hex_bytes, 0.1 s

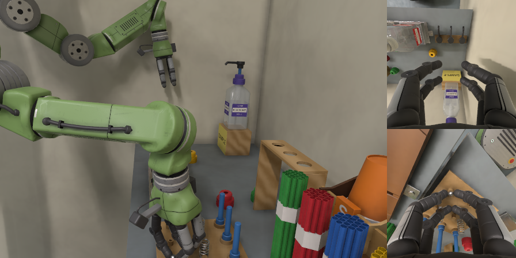R -8 375 483, 11 98 13, -76 0 65, 10, tips 18 -14 147, 18 12 147, -18 7 147, -18 -7 147. L -88 132 1109, 21 98 3, -16 0 99, 36, tips 18 26 147, 18 -26 146, -18 -26 146, -18 26 146. Base. Camera 1156, 1 27 96, 100 -5 0

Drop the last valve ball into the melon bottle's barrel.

8007FA7F4800800800FFF8008377E58007AA7D28007AD7D580084D7CF800800800800800800B5F800800800800800800800800800800800800800800800
